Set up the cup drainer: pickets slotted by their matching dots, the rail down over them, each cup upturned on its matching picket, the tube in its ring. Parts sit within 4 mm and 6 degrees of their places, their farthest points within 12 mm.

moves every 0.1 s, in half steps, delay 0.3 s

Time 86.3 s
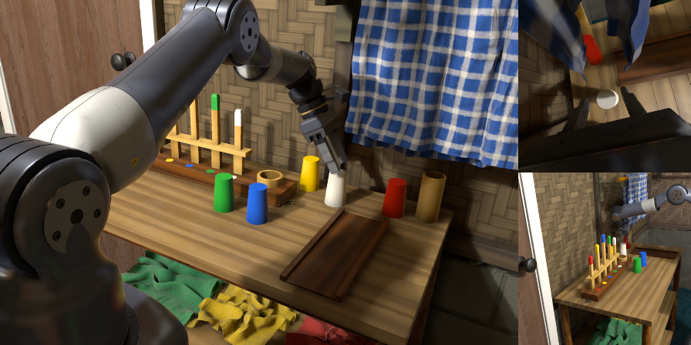C524 R549593473544587478456500410059e486515415

R501528498
R501538498
R500536497501502498500
R500530497
R500520497
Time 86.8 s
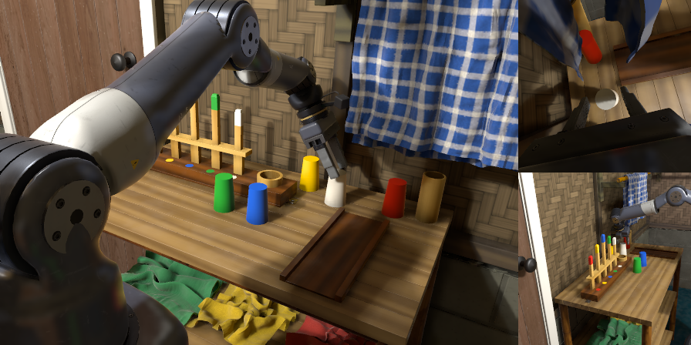C524 R549598473544587478456500410059e486516416

R500508497
hold
hold
R501498498500498500480
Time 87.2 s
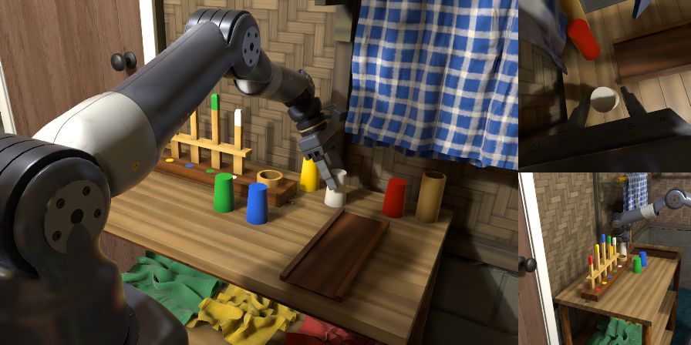C524 R549604473545587478455500411059e486520417

hold
R500498497500500500500
hold
hold
hold
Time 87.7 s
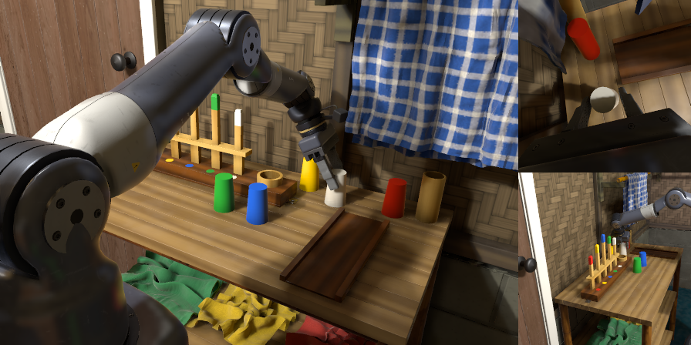C524 R549604473545587478456500410047e486520417

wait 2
R500490500
R500478500
R496460499500496500500
R487446500500490500500
R475436505500474500500
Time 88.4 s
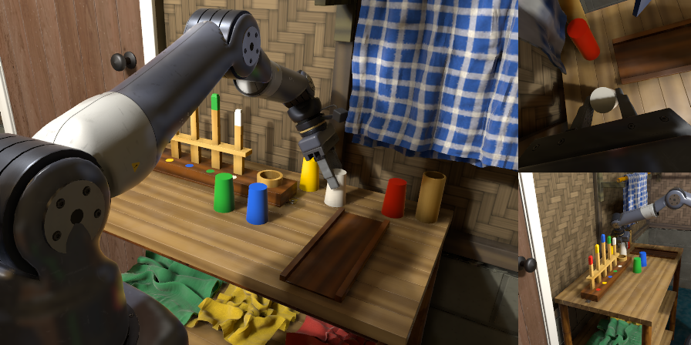C524 R549603473545587478455500410041e486520417

R465436510500456500500
R462434517500438500500
R461436522500426500500
R459440523500422500500
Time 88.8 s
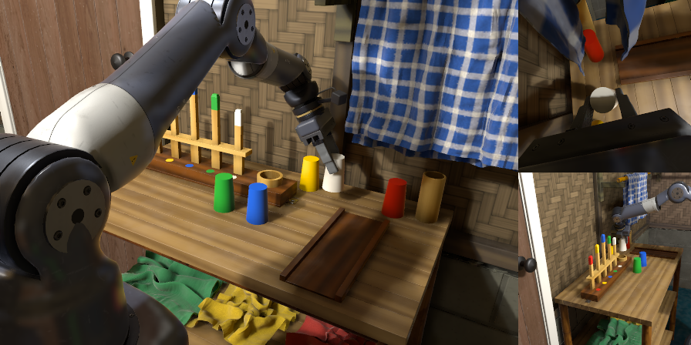C524 R546593474547587482465500406041e483510414

R457442526499422502500
R457444526499422502500
R455448525502424501500
R455450525502428501500
